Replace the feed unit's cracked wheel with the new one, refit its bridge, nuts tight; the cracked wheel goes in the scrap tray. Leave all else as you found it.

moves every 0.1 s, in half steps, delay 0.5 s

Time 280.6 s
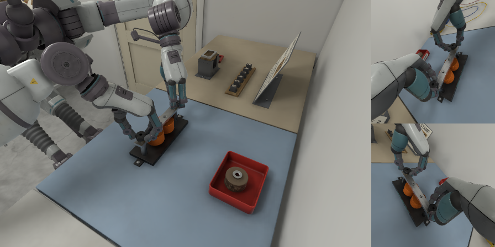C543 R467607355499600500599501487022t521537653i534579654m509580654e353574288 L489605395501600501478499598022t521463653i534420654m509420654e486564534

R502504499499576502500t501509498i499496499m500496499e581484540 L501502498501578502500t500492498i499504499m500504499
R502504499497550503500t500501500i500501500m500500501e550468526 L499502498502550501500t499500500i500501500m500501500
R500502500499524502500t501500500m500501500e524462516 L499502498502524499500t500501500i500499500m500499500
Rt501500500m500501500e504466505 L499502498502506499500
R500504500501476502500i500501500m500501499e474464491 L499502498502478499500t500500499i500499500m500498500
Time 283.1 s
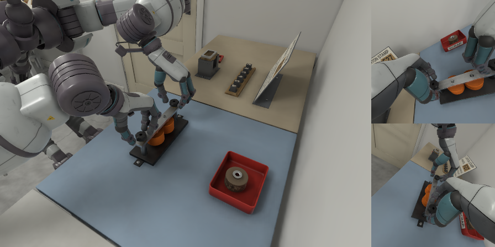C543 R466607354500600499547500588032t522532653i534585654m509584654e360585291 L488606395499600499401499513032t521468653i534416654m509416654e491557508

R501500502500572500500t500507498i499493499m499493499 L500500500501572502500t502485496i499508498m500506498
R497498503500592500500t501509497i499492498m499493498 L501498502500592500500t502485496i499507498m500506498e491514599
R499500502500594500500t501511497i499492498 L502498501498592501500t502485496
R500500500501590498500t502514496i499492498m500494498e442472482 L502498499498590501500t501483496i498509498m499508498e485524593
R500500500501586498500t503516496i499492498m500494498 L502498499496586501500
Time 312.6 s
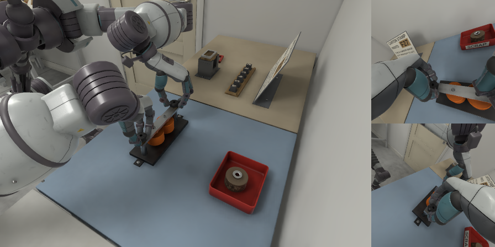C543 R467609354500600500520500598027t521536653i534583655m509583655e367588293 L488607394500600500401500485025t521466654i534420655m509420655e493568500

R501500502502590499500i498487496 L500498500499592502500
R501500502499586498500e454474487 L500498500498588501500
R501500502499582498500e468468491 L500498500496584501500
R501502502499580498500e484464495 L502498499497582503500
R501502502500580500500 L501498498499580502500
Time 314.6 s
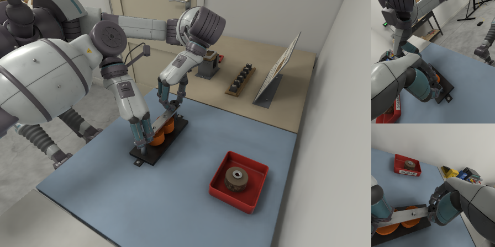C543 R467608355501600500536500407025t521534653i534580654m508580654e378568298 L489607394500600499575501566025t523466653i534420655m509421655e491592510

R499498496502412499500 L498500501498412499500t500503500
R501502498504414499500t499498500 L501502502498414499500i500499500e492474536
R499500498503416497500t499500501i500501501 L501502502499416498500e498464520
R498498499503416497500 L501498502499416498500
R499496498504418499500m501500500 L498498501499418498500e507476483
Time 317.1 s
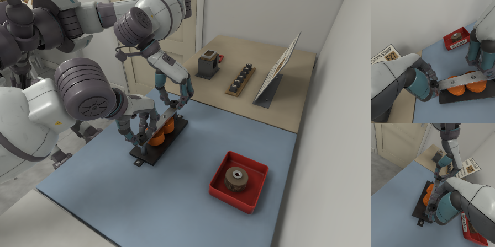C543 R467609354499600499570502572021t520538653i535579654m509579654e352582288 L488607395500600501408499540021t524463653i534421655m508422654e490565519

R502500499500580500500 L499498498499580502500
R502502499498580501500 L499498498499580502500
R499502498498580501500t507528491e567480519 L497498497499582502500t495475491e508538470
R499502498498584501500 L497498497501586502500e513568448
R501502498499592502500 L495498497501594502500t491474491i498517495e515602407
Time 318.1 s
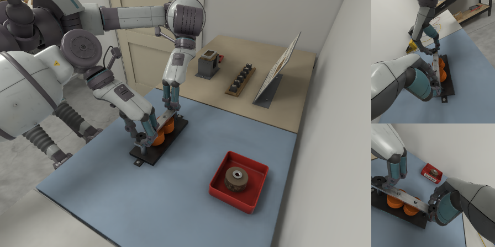C543 R467609355501600501574500433020t516537652i535576654m509580654e368574293 L490607394501600500536500593020t530462653i534419655m508424653e489586522

Rt515518496i497494498m499491497 Lt494481494i498513496m501503499
Rt506507499i499497499m500496499 Lt495492498i499505499m501501499
Rt499500500i500500499m501500500 Lt500501500i500499500m500501500
Rt499500500m500501500 Lm500499500
Rt500500499i500500499 Lt499500500i500499500
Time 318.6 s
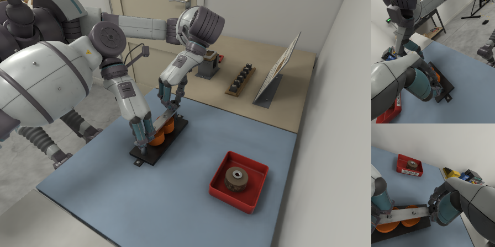C543 R467609355500600500544500410019t512538652i535575654m509580654e378574298 L489607394500600499569501573019t529462653i534420655m507426653e490592513

Rt500500499m500502500 Lt498499500i500498500m500498500
Rt500498500i500502500m500503500 Lt498501499i500497500m500497500
Rt503493501i499507501m500506500 Lt496505499i500494499m500491500
Rt507490501i500513501m500509500 Lt493510500i499492500m501485501
Rt508491501i498512501m500508500 Lt492511500i499493500m501487501
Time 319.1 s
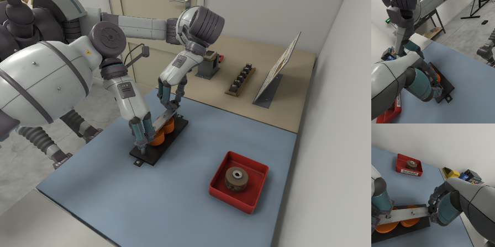C543 R467609355500600500543500410023t511536652i536578654m509580654e378574298 L489607394500600499570501572023t531466653i535419655m507425653e490592512

R500500500i499506500 Lt495505500m501493501
Rt503498501
Rt502500500i499500500
hold
R500498500t501499500i500501500e495482497 L501498502t499501500i500498499m501499500
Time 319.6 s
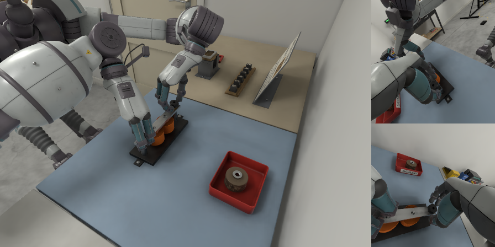C543 R467609355499600500543500410043t517526653i535590655m509590654e378574298 L489607394500600500570500571044t524475653i534410655m508410654e490592512

R500484500t501495500i500504500m500504500e496458499 L501484502t499504500i500496499m501496500
R500464500e491440497 L501464502i500496500
R493442498500498500500i500503500e480418496 L498442507500496500500m500497500
R483424491500494500500t500499500i500501500e465400494 L499426517500490500500
R458422479500486500500t500497500i500504500m500503500e426398483 L497424545500476500500t500504500i500496500m500496500
R434430470502478499500t500493500i500507500m500507500e387406474 L495432571500464500500t500507500i500493500m500493500
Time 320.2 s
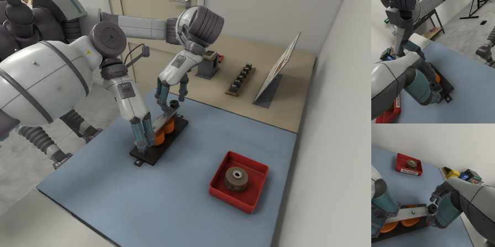C543 R467607355499600500543500410048t521524653i534592655m509593655e377570298 L489606394500600500570500571050t521477653i534407654m509407654e490591512

R424434465502474499500t500493500i500507500m500507500e379436472 L494434581500458500500t500507500i500493500
R427440466500476500500e391476473 L493442580500458500500
R445456471500480500500e419496481 L496456562500466500500
R464472478501486502500 L500472542501478502500
R484486488 L502488520501488502500m500499500
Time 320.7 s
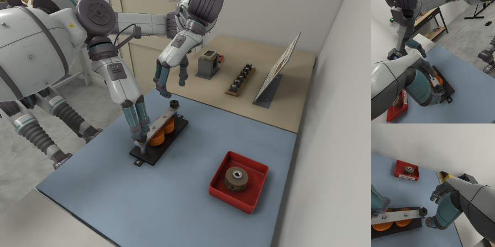C543 R461592351499600499550500413057t521519653i534597655m509597655e362545294 L489590401500600500560500580059t521481653i534402655m509402654e490583521

R496496495500498500500 L502496506
hold
hold
hold
hold
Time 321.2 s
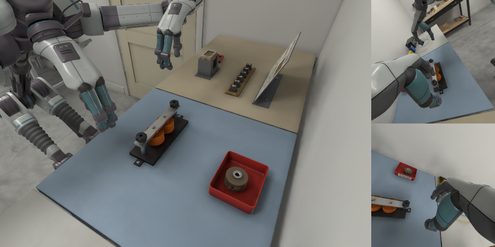C543 R446579344500600500565500424069t521513653i534603655m509603655e342542290 L487577418500600500533500594069t521487653i534397655m509397654e485577538

hold
hold
hold
hold
hold
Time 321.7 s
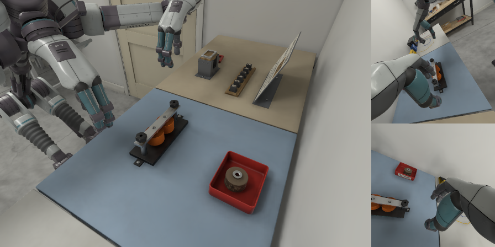C543 R446579344500600499565500424069t521513653i534603655m509603655e342542290 L487577418500600500533500594070t521487653i534397655m509397654e485577538

hold
hold
hold
hold
hold
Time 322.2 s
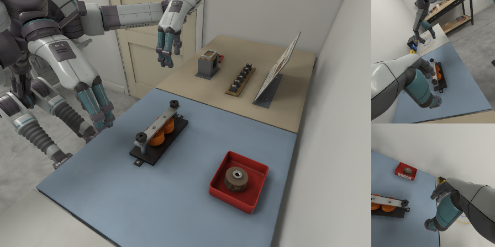C543 R446579344500600499565500424069t521513653i534603655m509603655e342542290 L487577418500600500533500594070t521487653i534397655m509397654e485577538

done
